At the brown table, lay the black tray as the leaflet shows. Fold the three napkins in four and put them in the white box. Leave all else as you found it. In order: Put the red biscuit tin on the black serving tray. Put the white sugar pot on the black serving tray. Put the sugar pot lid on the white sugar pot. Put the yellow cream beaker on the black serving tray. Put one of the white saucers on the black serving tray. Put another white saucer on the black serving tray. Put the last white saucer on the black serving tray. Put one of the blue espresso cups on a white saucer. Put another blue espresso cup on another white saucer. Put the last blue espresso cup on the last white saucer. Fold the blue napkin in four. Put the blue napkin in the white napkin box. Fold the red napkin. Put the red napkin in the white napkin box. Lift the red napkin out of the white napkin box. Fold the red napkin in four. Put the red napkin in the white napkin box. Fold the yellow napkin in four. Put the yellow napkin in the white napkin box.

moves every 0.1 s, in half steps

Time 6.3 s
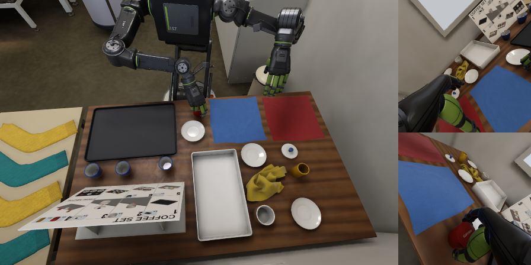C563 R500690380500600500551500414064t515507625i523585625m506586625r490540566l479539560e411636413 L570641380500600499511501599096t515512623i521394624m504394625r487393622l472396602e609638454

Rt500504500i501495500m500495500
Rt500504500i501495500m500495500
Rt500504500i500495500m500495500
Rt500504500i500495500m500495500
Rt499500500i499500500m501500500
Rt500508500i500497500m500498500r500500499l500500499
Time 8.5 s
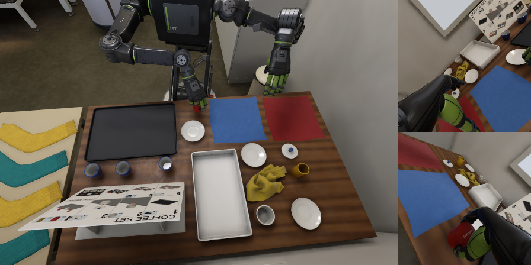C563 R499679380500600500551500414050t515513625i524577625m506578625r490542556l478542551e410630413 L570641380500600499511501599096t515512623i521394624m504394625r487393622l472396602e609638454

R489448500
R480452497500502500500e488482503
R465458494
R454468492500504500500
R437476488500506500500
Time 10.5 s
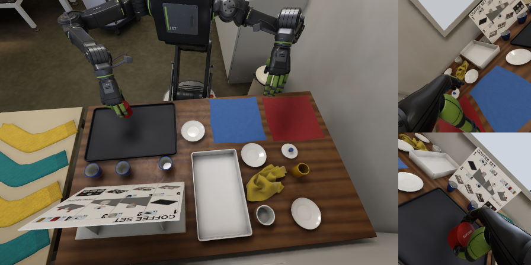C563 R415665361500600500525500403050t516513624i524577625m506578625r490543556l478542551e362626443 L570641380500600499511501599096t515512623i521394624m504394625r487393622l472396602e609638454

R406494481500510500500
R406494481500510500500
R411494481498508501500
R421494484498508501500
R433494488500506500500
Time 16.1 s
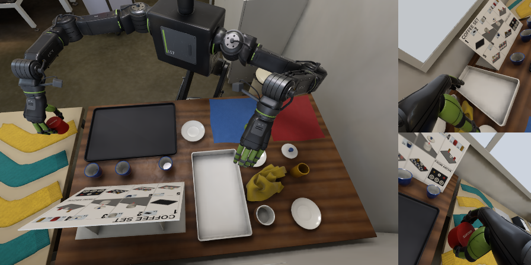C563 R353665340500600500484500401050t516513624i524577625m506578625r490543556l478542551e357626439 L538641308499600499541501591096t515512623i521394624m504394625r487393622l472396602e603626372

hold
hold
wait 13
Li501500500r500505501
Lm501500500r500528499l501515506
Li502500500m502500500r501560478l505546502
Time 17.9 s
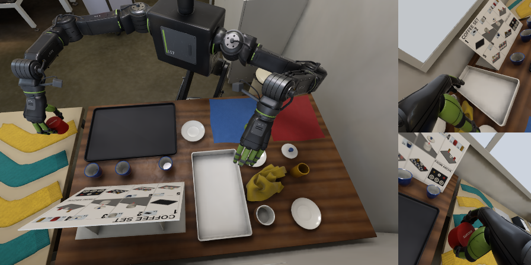C563 R353665340500600500484500401050t515512625i524576625m505578625r490543556l478542551e357626439 L538641308499600499541501591096t515512623i522395624m505394625r487414622l473406607e603626372

Lr502557452l507562477
Lr505531448l506545453
Ll503516461
Ll500500480
Ll501500496
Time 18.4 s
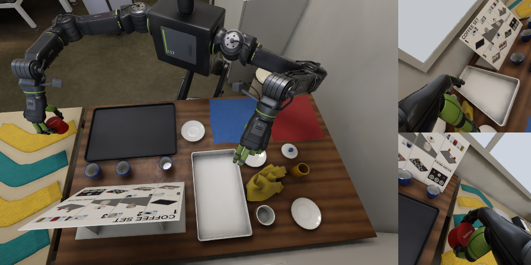C563 R353665340500600500484500401050t515512625i524576625m505578625r490543556l478542551e357626439 L538641308499600499541501591096t515512623i523394624m506394625r490459566l478461562e603626372

L502498499l501500497
L505500496500498500500
L506506489500494500500
L511512479500490500500
L516516470500488500500t500499500m500501500
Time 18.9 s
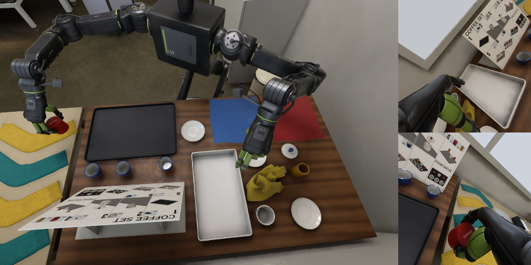C563 R353665340500600500484500401050t515512625i524576625m505578625r490543556l478542551e357626439 L540643304499600500536500593096t515512623i523394624m506394625r490459566l479461560e602627372

L521522460500484500500
L527526449499480498500i500501500
L530530441499476498500
L531534438500474500500t500499500m500501500
L533536436498474501500
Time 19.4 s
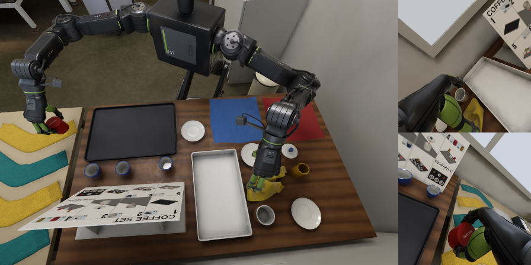C563 R353665340500600500484500401050t515512625i524576625m505578625r490543556l478542551e357626439 L548652288499600501515500599096t515510623i523396624m506395625r490459566l479461560e599632367

L534534435497474499500t500499501i501501501m500501500
L534534435499474498500
L534534435499474498500m500501500
L534534433497474499500
L533534436497474499500t500499500i500501500m500501500
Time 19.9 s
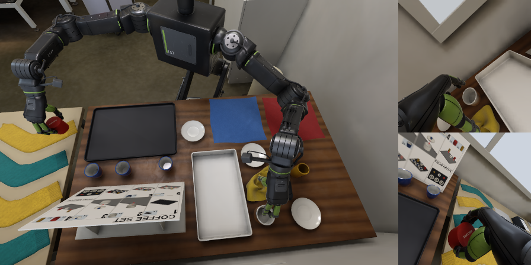C563 R353665340500600500484500401050t515512625i524576625m505578625r490543556l478542551e357626439 L558663269500600501491499600096t515510624i524397625m506396625r490459566l479461560e591639358

L528534441497476499500
L525534449497480499500m500501500
L521534460497484499500
L518532469498486501500
L511530479500490500500
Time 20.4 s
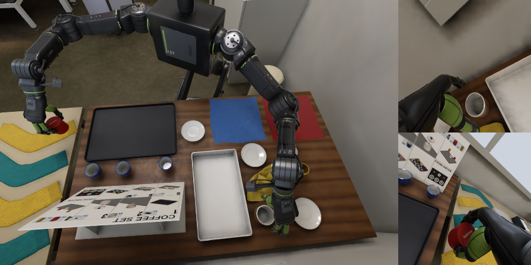C563 R353665340500600500484500401050t515512625i524576625m505578625r490543556l478542551e357626439 L564673257499600501474499597096t515509624i524397625m506397625r490459566l479461560e582643352

L506526487499494498500
L502522495
L503516501
L501510504
L499504503
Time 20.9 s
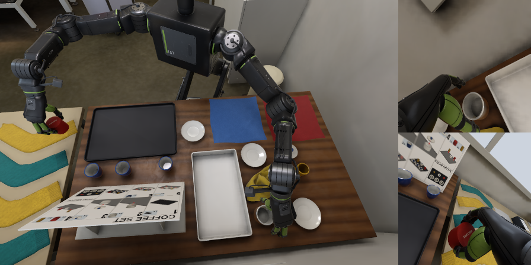C563 R353664340500600500484500401050t515512625i524576625m505578625r490543556l478542551e357626439 L565678256500600500473500596096t515509624i524397625m506397625r490459566l479461560e580645351

hold
hold
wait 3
L500494504
hold
hold
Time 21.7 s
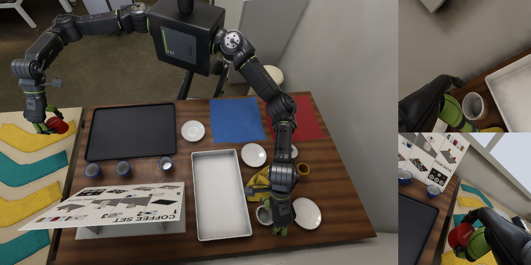C563 R353665340500600500484500401050t515512625i524576625m505578625r490543556l478542551e357626439 L565678256500600500473500596096t515509624i524397625m506397625r490459566l479461560e581645351

hold
L501500502i500501500m500501500
L501504502t500499500m500502500
L501510502i500501500
Rm501489497 L501514502t500497501i500502500
L499520503m500501500
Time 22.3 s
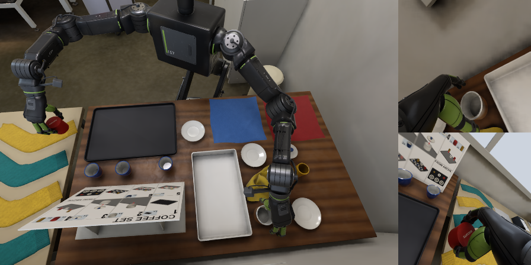C563 R353665340500600500484500401050t515512625i524576625m506578625r490543556l478542551e357626439 L565681256500600500473500596092t515507624i524400625m506399625r490459566l479461560e581646352

L500524504t500497500
L501524504t500493501i500503501m500503500r500500499l500500499
L501524502t500499500i500502500r499500500
L499522503t500494501i500505501m500504500r500500499
L499518503t500501500i500499500m500501500r500500501
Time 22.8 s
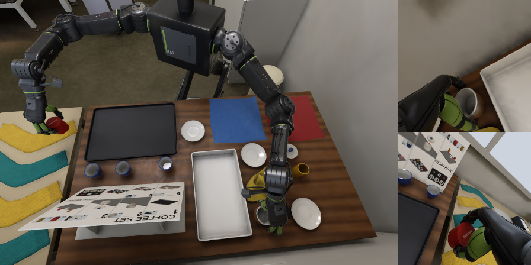C563 R353665340500600500484500401050t515512625i524576625m506578625r490543556l478542551e357626439 L565689256500600500473500596082t515501625i524404626m506403625r490460566l479461559e581649353

L501510502t500502499i500499499
L501504502t500503499i500499499
hold
L499498503
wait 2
Lt500494500i500506500m500505500
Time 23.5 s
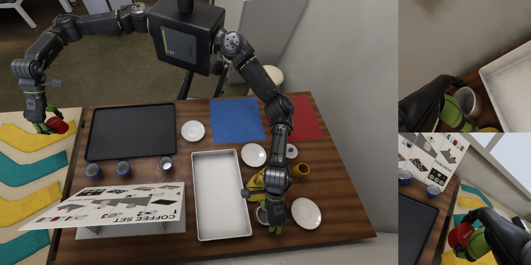C563 R353665340500600500484500401050t515512625i524576625m506578625r490543556l478542551e357626439 L565690256500600500473500596085t515503624i524403625m506403625r490460567l479461559e581649353

hold
Lt500495500i500506500m500505500
Lt500495500i500507500m501505500
Lt500495500i500506500m501505500
Lt500495500i500506500m500505500
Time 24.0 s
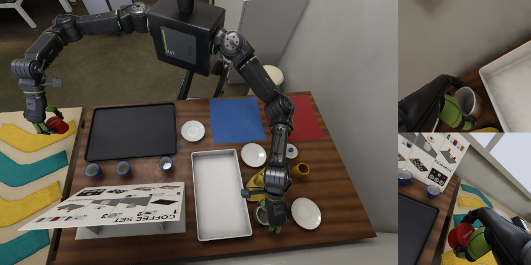C563 R353665340500600500484500401050t515512625i524576625m506578625r490543556l478542551e357626439 L565690256500600500473500596066t515494624i524414625m507412625r490460567l479461559e581649353

Lt500495500i500506500m500505500
Lt500501500i500501500m500505500
Lm500505500
Lt500496500i500502500m500501500r500500499
Lt500485500i499506500m500503500r500500497l500500499
Rt502522497i498490499 Lt501478499i499510500m500507499l501500497
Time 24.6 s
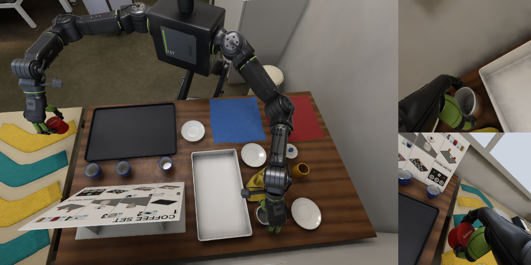C563 R353665340500600500484500401050t515512625i524576625m506578625r490543556l478542551e357626439 L565690256500600500473500596063t515493624i524416625m506415625r490460565l479461559e581649353

Lt501477498i499511499m500509498r500500497
Li499512499m500510498r500500497l501499497
Lr500500497
Lr500500497l500500498
Lr500500497l500500498
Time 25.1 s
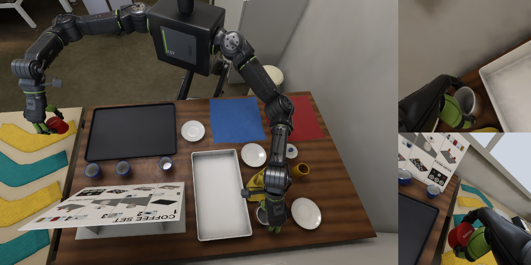C563 R353665340500600500484500401050t516512625i524576626m506578625r490543556l478542551e357626439 L565690256500600500473500596061t515492625i524417625m507416625r490460561l479460555e581649353

hold
L501492502r500499497l500499498
L501488502
L501478502e504486499
L499468503r499499499l500499499
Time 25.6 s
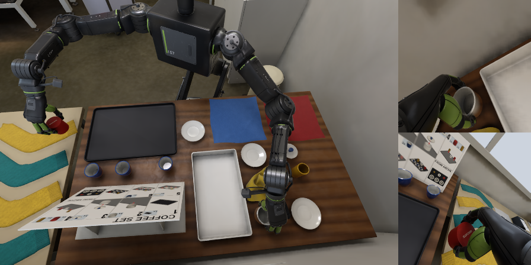C563 R353665340500600500484500401050t516512625i524576626m506578625r490543556l478542551e357626439 L565688256500600500473500596061t515492625i524417625m507416625r491459557l479459552e581648353

L499458503
L499452503
L501446502r500499499
L499442503
L493444509500502500500
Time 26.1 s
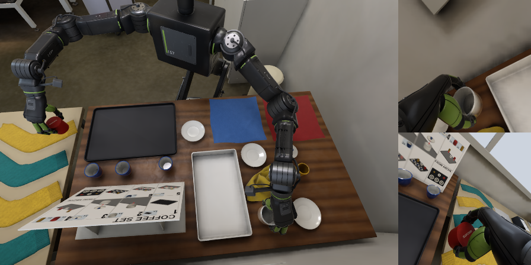C563 R353665340500600500484500401050t516512625i524576626m506578625r490543556l478542551e357626439 L565675256500600500473500596061t515492625i524417625m507416625r490458556l478459551e581644351

L486450519500504500500
L475458529500506500500
L466466539500510500500
L456476552500512500500
L444484561500514500500
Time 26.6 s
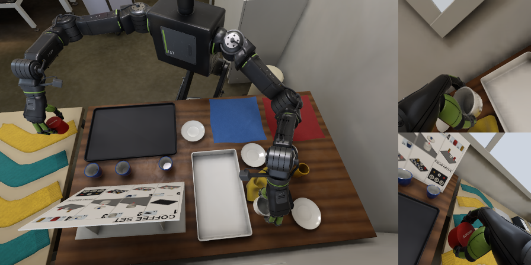C563 R353665340500600500484500401050t516512625i524576626m506578625r490543556l478542551e357626439 L557666265500600500480500598061t515492625i524417625m507416625r490458556l478459551e585642354

L437490570501516502500
L434492573501518502500
L431492577502520499500
L431494577502518499500
L431494577501518502500e509492507
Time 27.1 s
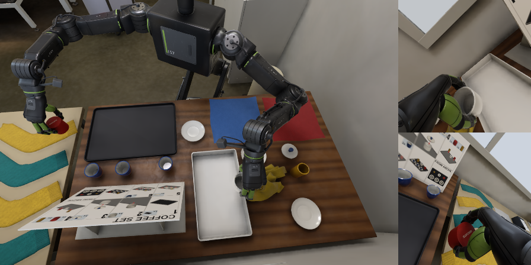C563 R353665340500600500484500401050t516512625i524576626m506578625r490543556l478542551e357626439 L538664284501600499496501600061t515492625i524417625m507416625r490458556l478459551e590642359

L431494577501518502500
L430494573503518501500
L426496568503520501500
L422496563500520500500t503479497m499510498
L419498556500520500500
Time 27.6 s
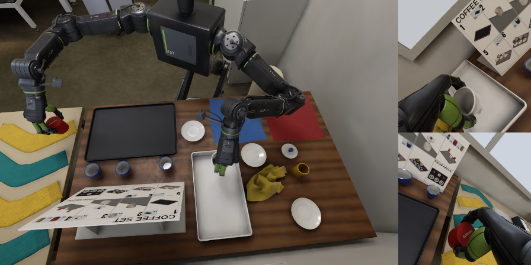C563 R353665340500600500484500401050t516512625i524576626m506578625r490543556l478542551e357626439 L521663302500600500512500599061t515492625i524417625m507416625r490458556l478459551e588643357

L415500546501520502500
L411500542501520502500
L407502537502520499500t500479498
L405502531502520499500
L403504527500520500500
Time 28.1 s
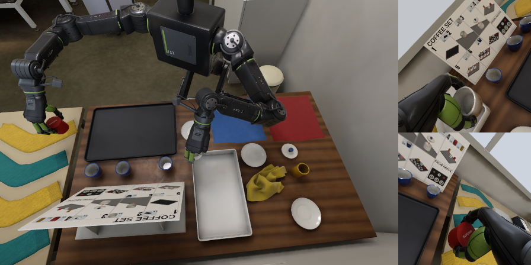C563 R353665340500600500484500401050t516512625i524576626m506578625r490543556l478542551e357626439 L496664313500600500531500595061t516492624i524417625m506416625r490458556l478459551e569650346

L404504529499520503500
Rt500522497i498490498 L406502529499520503500
L406502529500520500500e423506479
L406504529500522500500e418498483
L406504529501522502500
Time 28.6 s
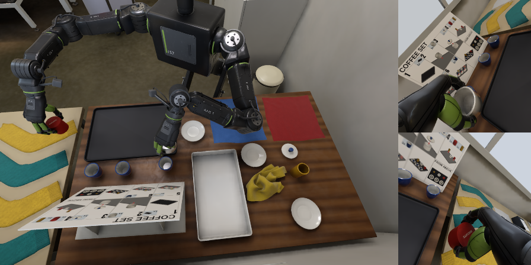C563 R353665340500600500484500401050t515512625i523576625m506578625r490543556l478542551e357626439 L469666321501600500549499587061t516492624i524417625m506416625r490458556l478459551e547652339

L406504529501520502500
L406502529499520503500
L404504529498520501500
L408504528498520501500
L414506527501518502500
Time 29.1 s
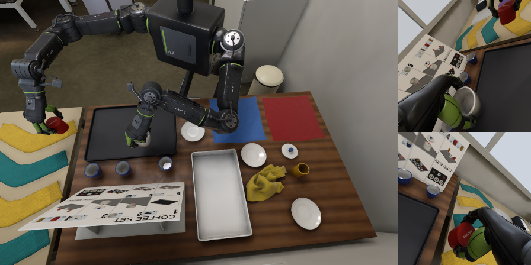C563 R353665340500600500484500401050t515512625i523576625m506578625r490543556l478542551e357626439 L439668329501600500567499575061t516492624i524417625m506416625r490458556l478459551e524653339

L423510524501516502500
L438516518499514503500
L454522514499512503500
L469530510t500479498m501509499e482508509
L481536507501504502500
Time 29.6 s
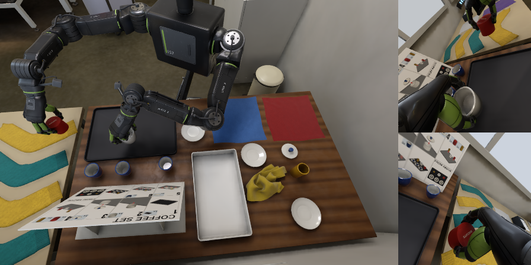C563 R353665340500600500484500401050t515512625i523576625m506578625r490543556l478542551e357626439 L422674334500600500575500566061t515492624i524417625m506416625r490458556l478459551e512653342

L493538505
L500536504
L503528501498500501500
L504522500
L503514501
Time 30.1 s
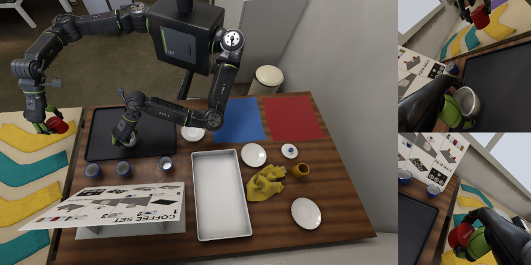C563 R353665340500600500484500401050t515512625i523576625m506578625r490543556l478542551e357626439 L421684334500600500576500565061t515492624i524417625m507416625r490458556l478459551e513658344

L503508501
hold
hold
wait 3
L504498500
hold
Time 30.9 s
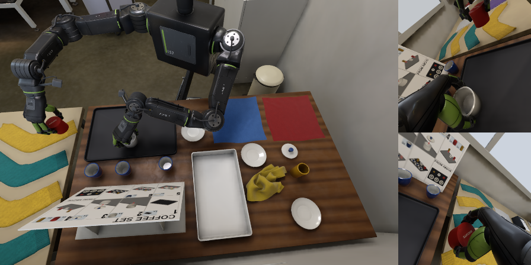C563 R353665340500600500484500401050t515512625i523576625m506578625r490543556l478542551e357626439 L421685334500600500576500565061t515492624i524417625m507416625r490458556l478459551e514659344

L504496500t502479498m499510498
hold
hold
L503498501
L503500501
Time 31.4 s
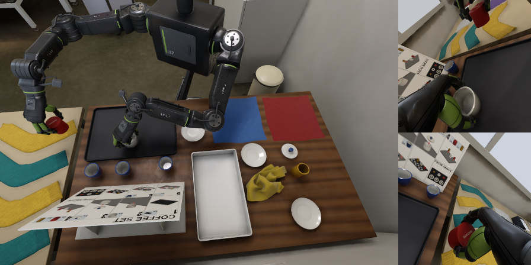C563 R353665340500600500484500401050t515512625i523576625m506578625r490543556l478542551e357626439 L421685334500600500576500565061t515492624i524417625m506416625r490458556l478459551e514659344

L503504501
L502506499
L502508499
L503510501
L503508501
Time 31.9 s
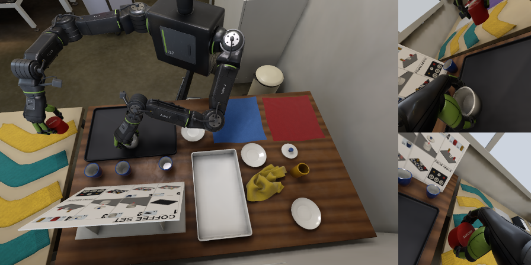C563 R353665340500600500484500401050t515512625i523576625m506578625r490543556l478542551e357626439 L421688334500600500576500565061t515492624i524417625m506416625r490458556l478459551e514660345

L503506501
L503504501
hold
L503500501
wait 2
Lt501489500i499506500m500505500
Lt501500500i500500501m500501500
L503502501t500502500i500498500m500498500
